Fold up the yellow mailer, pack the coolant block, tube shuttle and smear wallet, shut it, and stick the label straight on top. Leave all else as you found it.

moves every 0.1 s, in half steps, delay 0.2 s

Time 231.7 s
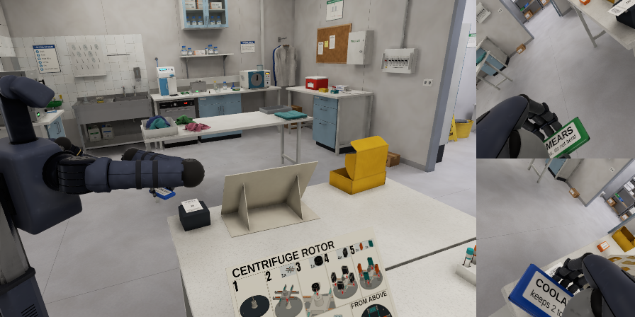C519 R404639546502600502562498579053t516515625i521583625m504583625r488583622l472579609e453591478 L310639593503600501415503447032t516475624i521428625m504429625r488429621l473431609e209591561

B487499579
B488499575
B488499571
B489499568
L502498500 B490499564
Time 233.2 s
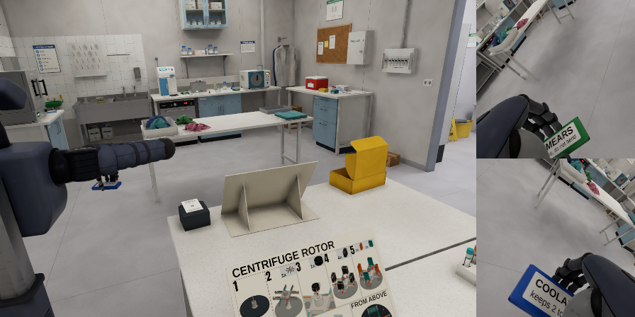C519 R333639569500600502499498600053t515515625i521583625m504583625r488583621l472579609e414591547 L231639546501600503468503405032t516475624i521428625m504429625r488429621l473431609e173591457

R502498500
B503500500
B508500496
B513499493
L499502504 B518499490
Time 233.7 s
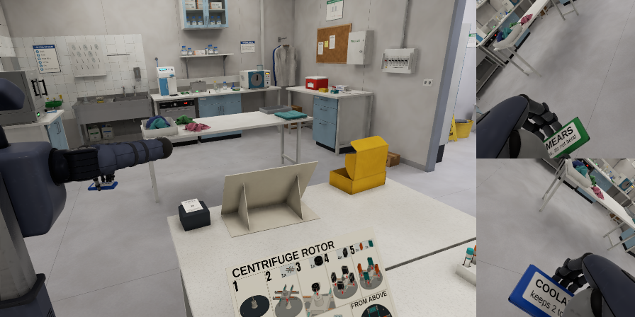C519 R331639569500600503497497600053t515515625i521583625m504583625r488583621l472579609e413591549 L229639544501600503470503405032t516475624i521429625m504429625r488429621l473431609e173591457

B524499489
B529499488
B534499485
B538499482
B543499478
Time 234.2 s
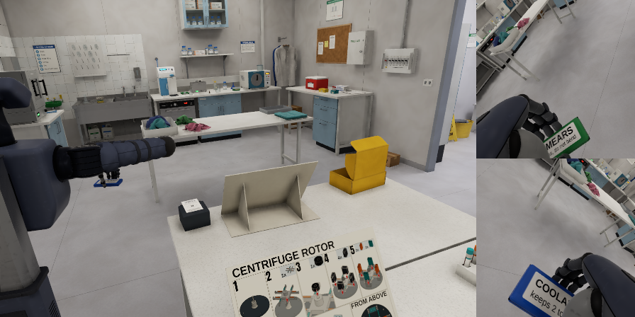C519 R334639580500600503502497600053t515515625i521583625m504583625r488583621l472579609e416591557 L232639560501600503465503406032t516475624i521428625m504429625r488429621l473431609e170591478

R502502500 L502500502500502500500 B547499475
B552499473
B556499471
B559498468
B562498465
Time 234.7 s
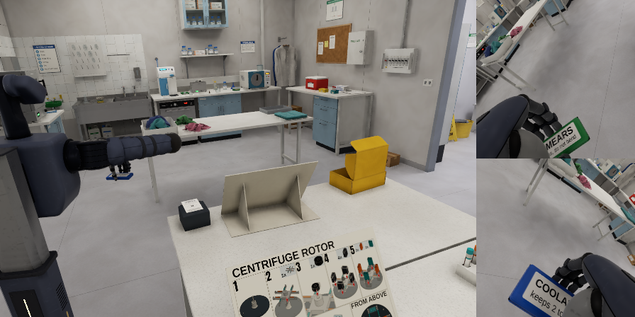C519 R341639599500600503510497599053t515515625i521583625m504583625r488583621l472579609e420591568 L237639588501600503457503410032t516475624i521428625m504429625r488429621l473431609e169591508

B565498464
B568498464
B570497461
B572497460
B573497460
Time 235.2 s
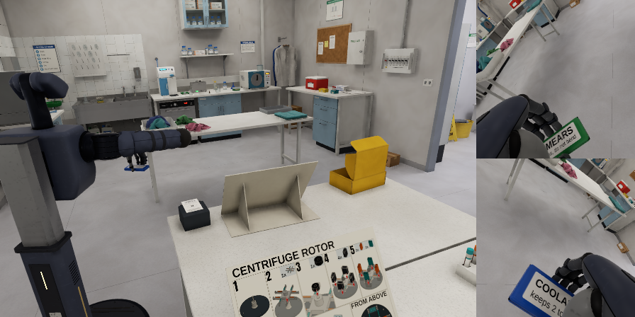C519 R354639628501600502523497597053t515515625i521583625m504583625r488583621l472579609e428591587 L250639630502600503445503416032t516475624i521428625m504429625r488429621l473431609e172591559

Rt501521496r499497500 B575497460
R502498500 B576497459
B576497459
B575497459
B575497459
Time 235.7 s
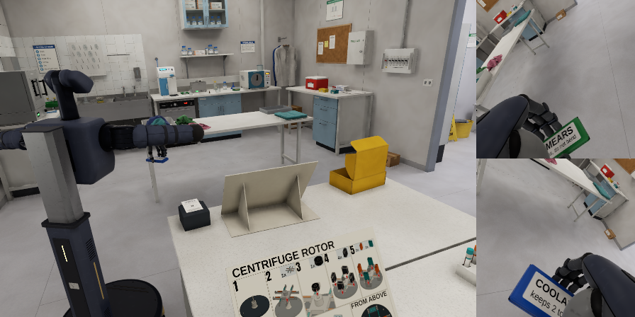C519 R378639662501600502539498592053t515515625i521583625m504583625r487583621l472579609e445591611 L275639682502600502432503427032t516475624i521428625m504429625r488429621l473431609e188591631

B574497460
B573497461
B572497462
B570497463
B567498464
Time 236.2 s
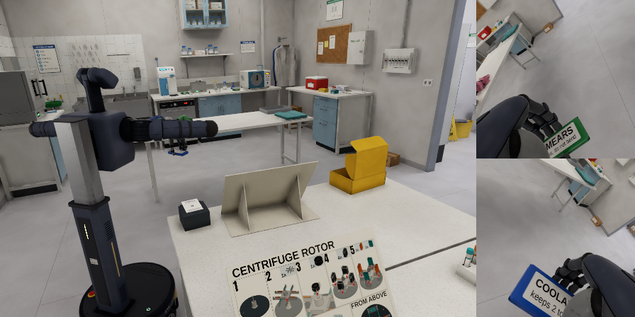C519 R401639686501600502551498586053t515515625i521583625m504583625r487583621l472579609e458591625 L302639721503600502422503437032t516475624i521428625m504429625r488429621l473431609e206591677

B565498466
B562498467
B558498468
B554498472
B551499474
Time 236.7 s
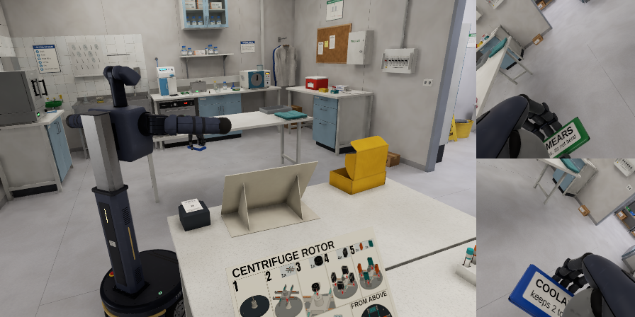C519 R429639709502600502564498577053t515515625i521583625m504583625r487583621l472579609e479591640 L336639758503600501414503449032t516475624i521428625m504429625r488429621l473431609e238591733

B547499476
B542499478
B537499480
B533499484
R496498498 L498498497 B528500486
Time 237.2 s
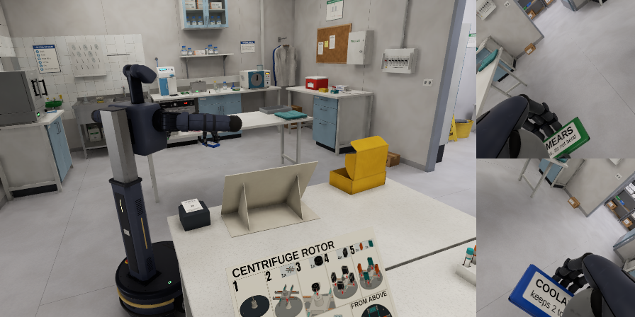C519 R450639722502600501571498571053t515515625i521583625m504583625r487583621l472579609e491591648 L362640780503600501409503458032t516475624i521428625m504429625r488429621l473431609e260591762

R497498500 B523500490
B517500491
B512500493
B507500495
hold
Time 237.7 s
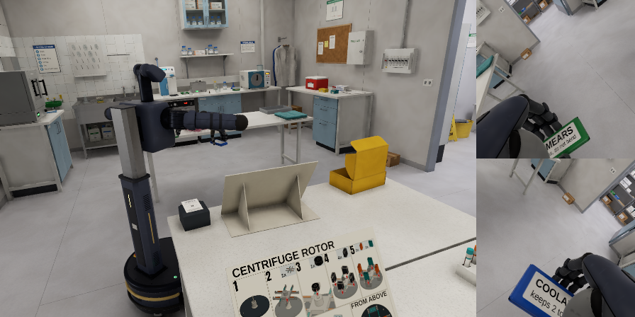C519 R460639728502600501574498567053t515515625i521583625m504583625r487583621l472579609e497591652 L375640789503600501408503462032t516475624i521428625m504429625r488429621l473431609e271591775

B504500495
B509500492
B515500490
B521500489
B527500486
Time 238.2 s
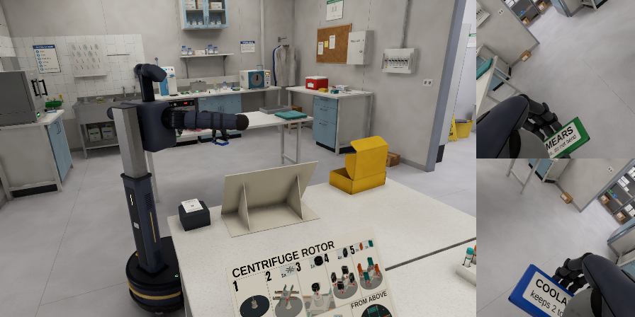C519 R462639728502600502575497566053t515515625i521583625m504583625r487583621l472579609e499591652 L378639791503600501407504463032t516475624i521428625m504429625r488429621l473431609e274591778

B532500484
B536499481
B541499477
B546499475
B550499474
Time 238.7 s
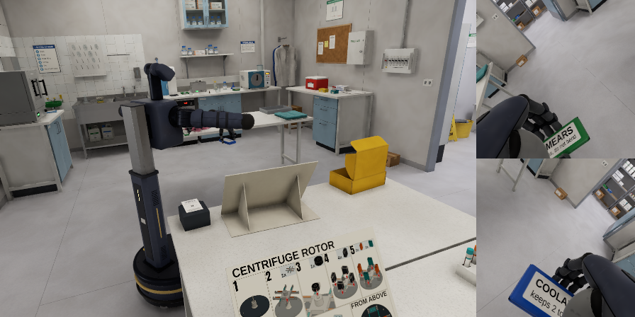C519 R477639734502600501579497561053t515515625i521583625m504583625r487583621l472579609e509591656 L398639803503600501405503470032t516475624i521428625m504429625r488429621l473431609e295591800

R503500500 B554499470
R501500499 B558498467
B561498464
B564498463
L503500500 B567498463
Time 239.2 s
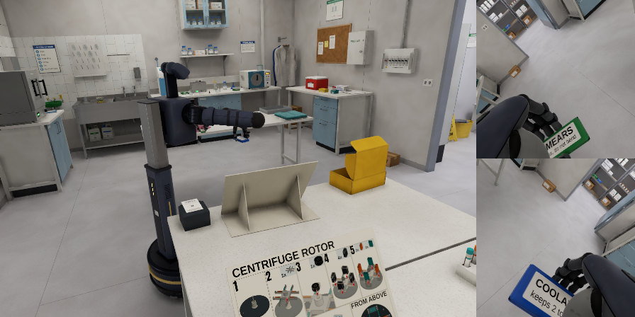C519 R499639742502600501585497553053t515515625i521583625m504583625r487583621l472579609e523591661 L427639818503600501402503479032t516475624i521428625m504429625r488429621l473431609e322591822

B570497460
B572497459
B573497459
B574497459
B576497457
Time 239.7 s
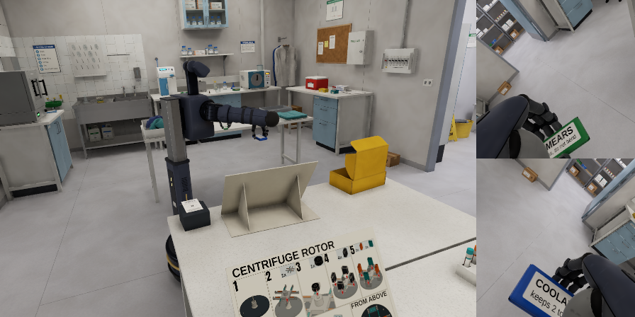C519 R537639749502600501592498539053t515515625i521583625m504583625r487583621l472579609e549591665 L477639835503600500400503495032t516475624i521429625m504429625r488429621l473431609e380591859

B576497458
B576497458
B575497457
B575497458
Rm499494498r501497500 B573497459
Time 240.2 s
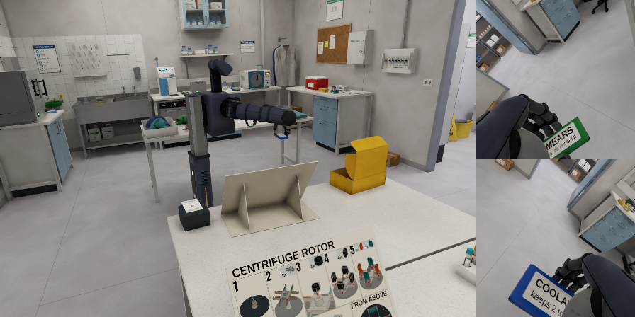C519 R571639750502600500597498525053t515515625i521583625m504583625r487583621l472579609e568591665 L525639844503600500401503510032t516475624i521428625m504429625r488429621l473431609e426591880

B572497460
B570497461
B567497463
B564497464
B561497466
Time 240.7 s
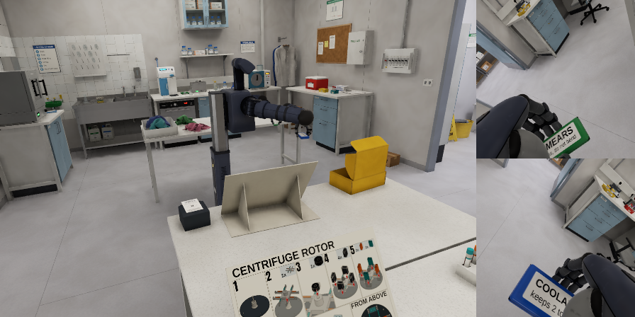C519 R607639745502600500600498510053t515515625i521583625m503583625r488583621l472579609e592591662 L576639846503600499403503525032t516475624i521428625m504429625r488429621l473431609e484591896

B558498469
B554498472
B551498473
B546498476
B541499480
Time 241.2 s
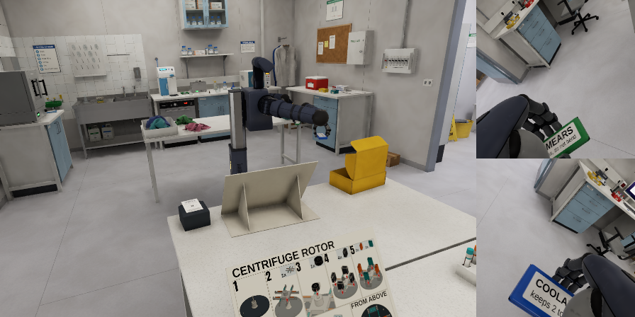C519 R639639736502600500600498495053t515515625i521583625m503583625r488583621l472579609e613591655 L622639840503600499408503539032t516475624i521428625m504429625r488429621l473431609e542591903

B536499483
R496498502 L494498501 B532499485
R498498502 L496498502 B526499488
B521500492
B516500494
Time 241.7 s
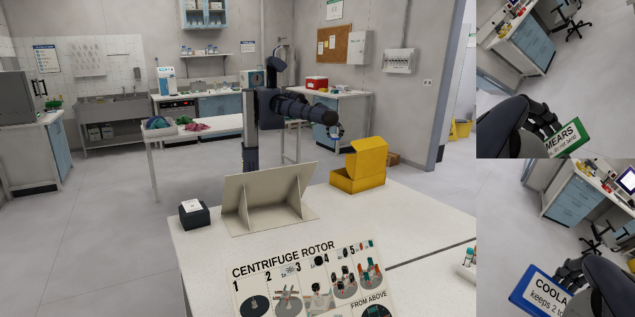C519 R656639729502600500599498487053t515515625i521583625m503583625r488583621l472579609e623591651 L648639834503600499411503546032t516475624i521428625m504429625r488429621l473431609e571591904

B510500495
hold
B501500494
B502500486
Lt500488497i500505500m499504499 B504500476
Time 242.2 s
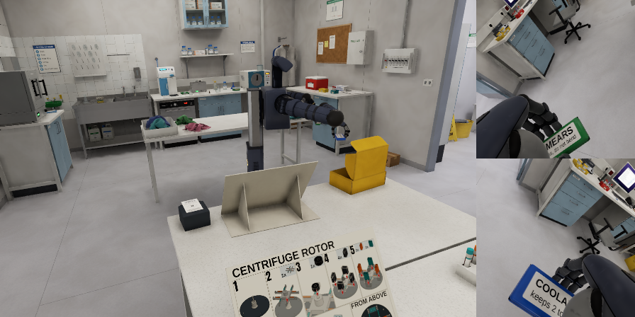C519 R662640728502600500599498486053t515515625i521583625m503583625r488583621l472579609e627591651 L655640832502600498412503547032t516475624i521428625m504429625r488429621l473431609e577591903

L504502496 B505500467
R502500496 B506500459
B507499451
B509499443
L500498498 B510499437
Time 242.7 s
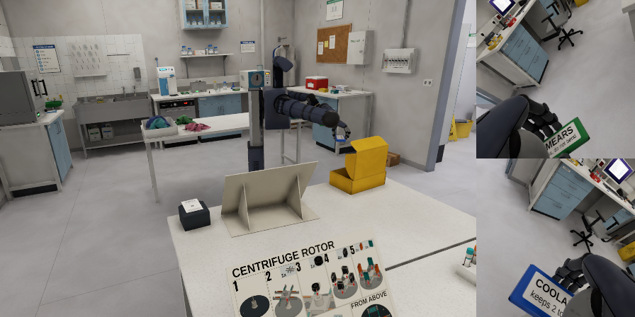C519 R660639717502600499597498477053t515515625i521583625m503583625r488583621l472579609e618591644 L663640822503600498417503555031t516475624i521428626m503428625r488429621l473431609e592591900

Rt500521496m501494500r500497500 B511499432
B511499427
R498500499 B512499422
B512499420
R497500499500502500500 B512499418
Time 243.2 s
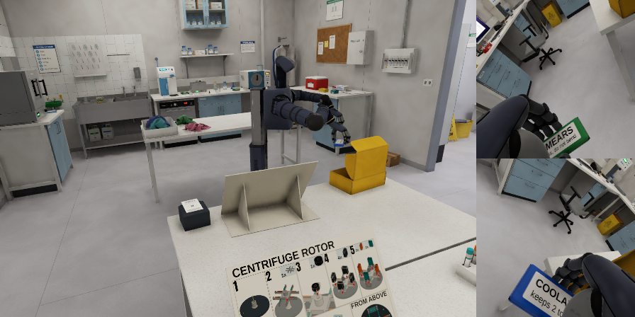C519 R649639689502600499587498451053t515515625i521583625m504583625r488583622l472579609e585591628 L680639789502600498435503576031t516475624i521428626m503428625r488429621l473431609e638592881

B512499418
B512499419
B512499422
B512499425
B511499430
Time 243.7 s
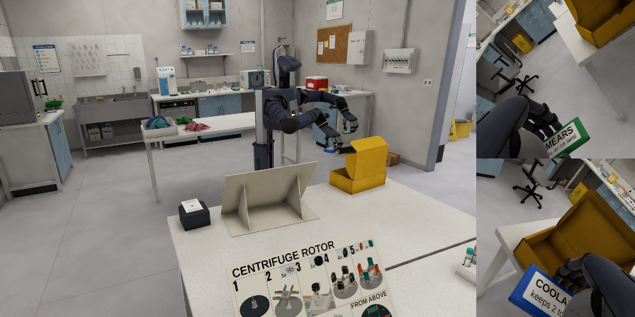C519 R628639662501600498568498427053t515515625i521583625m504583625r488583622l472579609e550591624 L688639748501600497460503592031t516475624i521428626m503428625r488429621l473431609e675592849

B509499436
B508499442
B507499449
R502498501 B506499458
L500500503 B505499467
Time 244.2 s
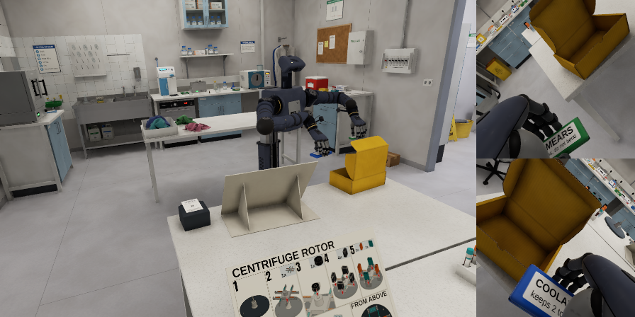C519 R606639646501600498549498413053t515515625i521583625m504583625r488583622l472579609e523591627 L685639715500600497483503599031t516475624i521428626m503428625r488429621l473431609e696592818

B504499476
R500498503500498500500 B502499486
R500498503 L500498503
hold
hold
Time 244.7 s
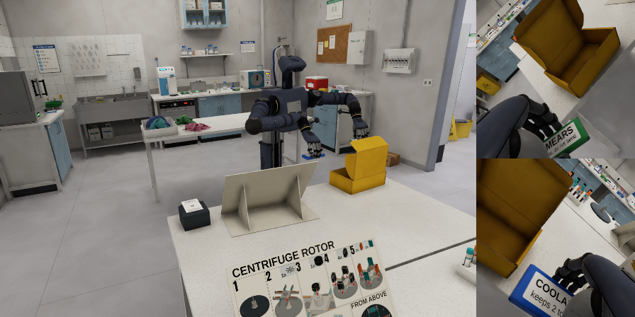C519 R598639641501600498541498409053t515515625i521583625m504583625r488583622l472579609e514591629 L683639703500600497492503600031t516475624i521428626m503428625r488429621l473431609e701591807

L500500500
hold
hold
hold
R533516487502496494500 B500500500
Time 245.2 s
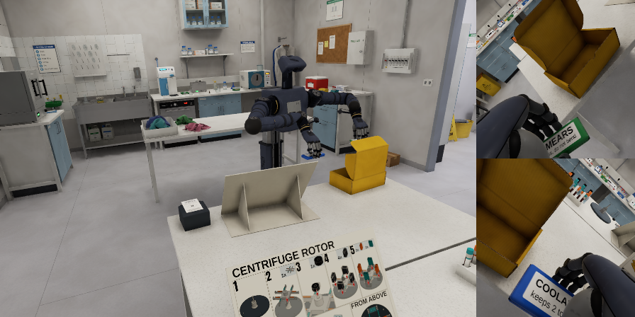C519 R598639642501600498541498409053t515515625i521583625m504583625r488583622l472579609e514591630 L683639703500600497493503600031t516475624i521428626m503428625r488429621l473431609e701591807

R567532473504492488500
R585540476504492491500 Lt499489497m501504499
R591538487502496494500
R596526498498500499500e597520494
R600514503496502502500e609508497
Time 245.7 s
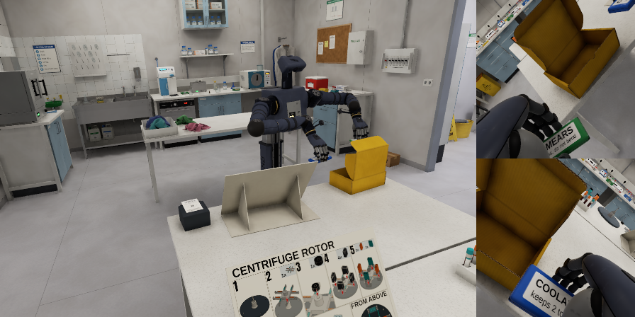C519 R612646638506600501545498411053t515515625i521583625m504583625r488583622l472579609e524597629 L682639703500600497493503600032t515475624i521428626m504428625r488429621l473431609e701591807

R600510499495504504500
R599516493497504505500
R599518490499502504500
R598516488499500504500
R591514473e579496523
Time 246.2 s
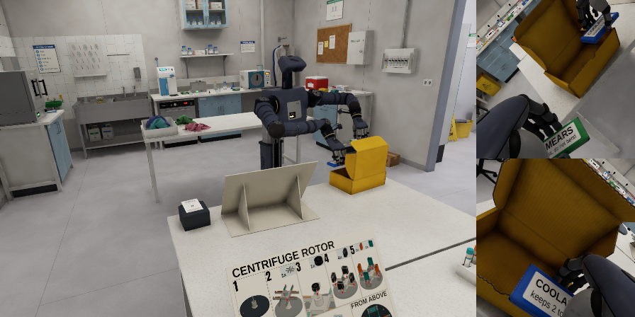C519 R638651637503600498543497410053t515515625i521583625m504583625r488583622l472579609e552600631 L683639703500600497493503600032t515475624i521428626m504428625r488428621l473431609e701591807

R578510461
R546504468
R515502489500500500500
hold
R497498501498500499500
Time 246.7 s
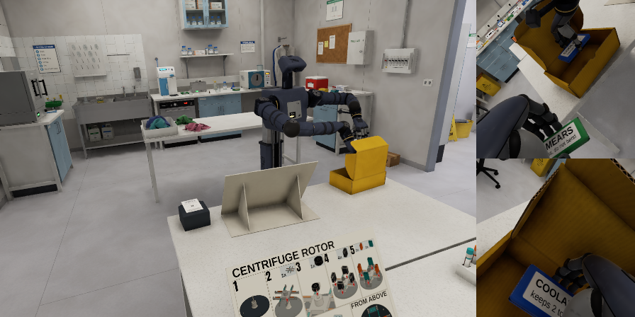C519 R657654630501600498543498410053t515515625i521583625m504583625r488583622l472579609e566600635 L683639703500600497493503600032t515475624i521428626m504428625r488428621l473431609e701591807

hold
hold
R502534494
R505568489
R505578489
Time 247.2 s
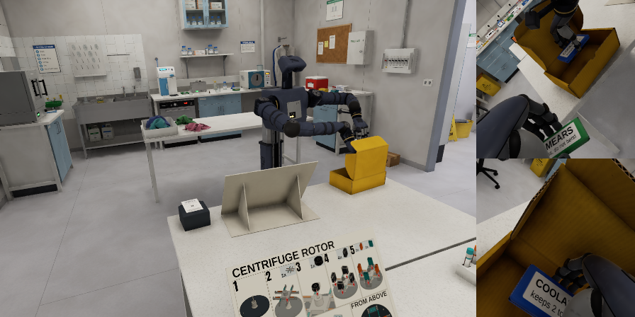C519 R656654630501600498543498410053t515515625i521583625m504583625r488583622l472579609e566600635 L683639703500600497493503600032t515475624i521428626m504428625r488428621l473431609e701591807

R504566491
R502552494e503522509
R502542497e504514508
R501532498
R500526500
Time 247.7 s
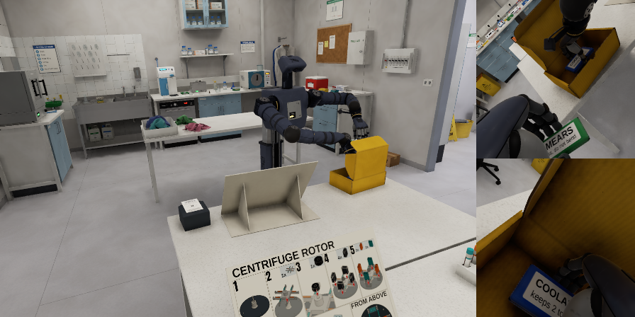C519 R658673628501600498543498410053t515515625i521583625m504583625r488583622l472579609e568609639 L683639703500600497493503600032t515475624i521428626m504428625r488428621l473431609e701591807

R498518499
R499510502t501519496i500489499
R499504502t501517497i500490500m500495499
R500502500t500513498i500493500m500496499r500498500
Rt500504500i500498500m500499500r500499500
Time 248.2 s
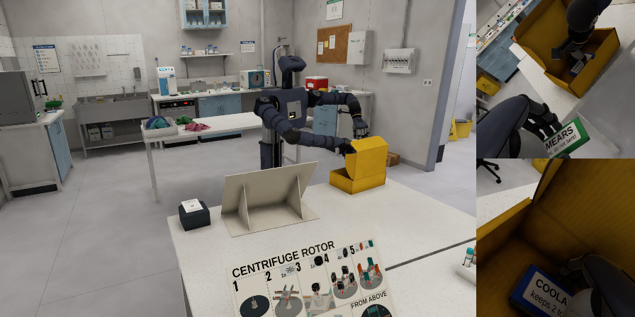C519 R658678628501600498543498410053t515515624i521583625m504583625r488583622l472579609e568611640 L683639703500600497493503600032t515475624i521428626m504428625r488428621l473431609e701591807

Rt500499500i500501500m500501500r500501500l500501500
Rt500498500i500503500m500503500r500503500l500503500
Rt500497500i500503500m500503500r500504500l500504500
hold
Rt500494500i500503500m500503500r500503500l500505500
Rt500492500i500501500m500501500r500501500l500506500
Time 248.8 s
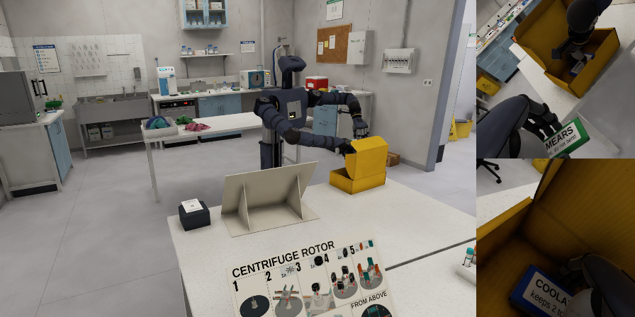C519 R658678628501600498543498410059t515512624i521586626m504586625r488587622l472583609e568611640 L683639703500600497493503600032t515475624i521428626m504428625r488428621l473431609e701591807

Rt500492500l500505500
hold
Rt500495500i500502500m500502500r500502500l500502499
Li500506499r500501500
Rl500503499
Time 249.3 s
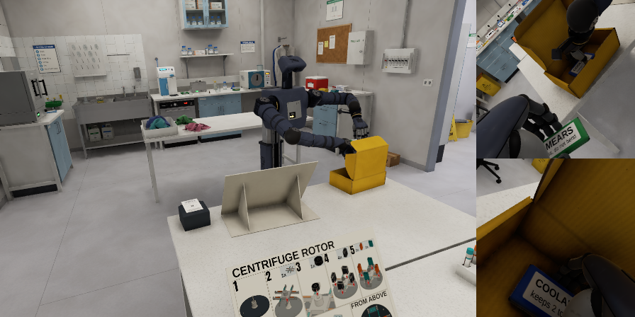C519 R658678628501600498543498410068t515504625i521588626m504588625r488588622l472589609e568611640 L683639703500600497493503600032t515475624i521428626m504428625r488428621l473431609e701591807

hold
R499498502
R499488502t500500499
R500474500t500502500
R499454502t500503500
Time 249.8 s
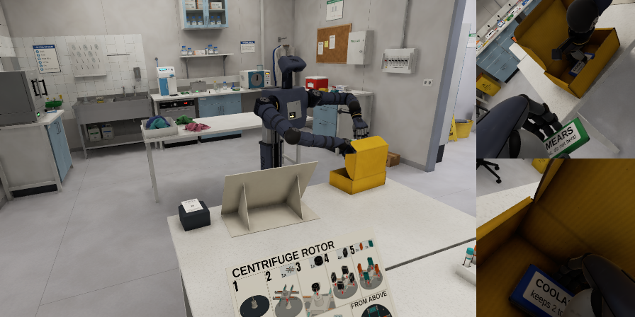C519 R658678628501600498543498410073t515501625i522589626m504590625r488590622l472591609e568611640 L683639703500600497493503600032t515475624i521428626m504428625r487428621l473431609e701591807

R497438505e496466485 Lt501490498
R495418511
R493408514
R495436511
hold
